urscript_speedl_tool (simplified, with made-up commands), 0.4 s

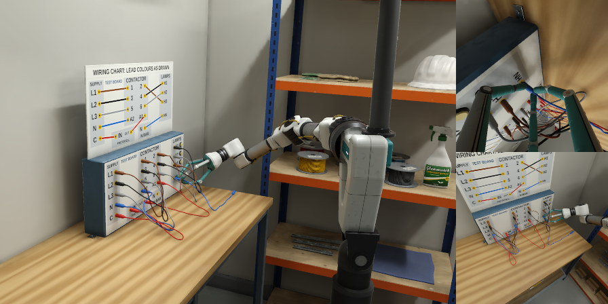R -178 594 1866, -79 41 -46, 59 28 -75, 13, tips 0 -20 199, 5 7 198, -6 7 198. Base. Camera 1525, 1 24 97, 100 -5 0

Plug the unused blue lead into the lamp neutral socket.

speedl(in_tool([0.001, -0.001, 0.001, 0.00, 0.00, 0.00]), a=5)
rq_move(216)
set_thumb([0.000, 0.000, 0.000])
set_index([-0.025, -0.039, -0.022])
set_middle([0.024, -0.039, -0.020])
set_base([-0.001, 0.000, 0.000])
